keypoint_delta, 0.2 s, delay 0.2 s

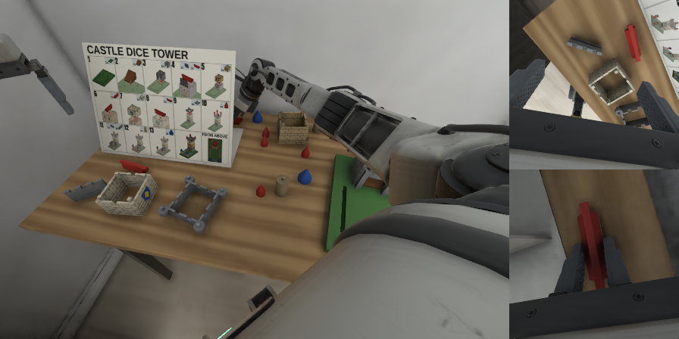R -82 406 610, -51 85 14, 27 0 96, 23. L -423 204 311, 0 100 0, 83 0 56, 110. Base. Head -34 49. Camera 424, 0 75 66, 100 0 0

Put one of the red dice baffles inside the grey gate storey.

R506474500506501522494501477 B500500500
